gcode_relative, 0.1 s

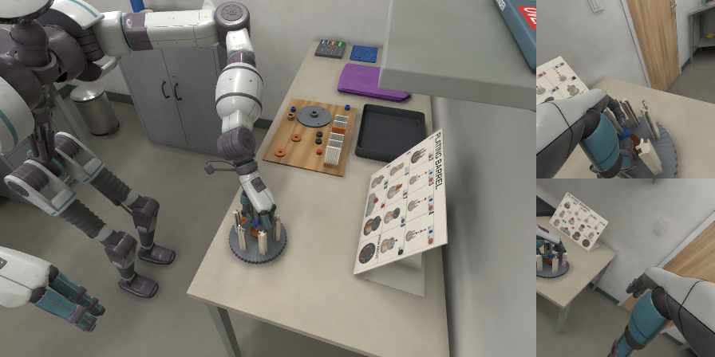R 515 -496 340, 0 0 -100, 100 0 0, 119, tips 21 -14 152, 30 130 154, 6 130 155. L 732 -95 77, -2 -16 -99, -87 49 -6, 11, tips 28 -35 134, 30 -78 136, 9 -56 79. Base. Camera 915 -585 844, -20 65 -73, 96 27 -2

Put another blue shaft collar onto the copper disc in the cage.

T2 G91 G1 X0.0 Y0.0 Z0.0 A0.0 B0.0 C0.0 S18.3
T2 M100 (thumb) 0.1 0.1 -0.9
